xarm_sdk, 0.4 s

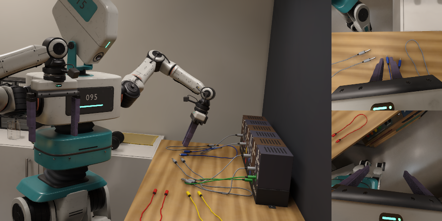R 279 -220 244, 0 0 -100, 0 -100 0, 128. L 109 567 65, -23 -25 -94, -74 67 0, 23. Base. Camera 1340 -817 552, -69 70 -18, 70 71 6
right.set_servo_cartesian([279.5, -220.4, 244.0, -180.0, 0.0, 0.0])
right.set_gripper_position(850)
left.set_servo_cartesian([109.4, 566.9, 64.6, 179.9, -20.1, -131.9])
left.set_gripper_position(150)
base.move(0.0, 0.0, 0.0)

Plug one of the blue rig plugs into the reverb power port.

right.set_servo_cartesian([279.5, -220.3, 244.0, -180.0, 0.0, 0.0])
left.set_servo_cartesian([108.7, 566.7, 20.0, 179.9, -20.1, -131.4])
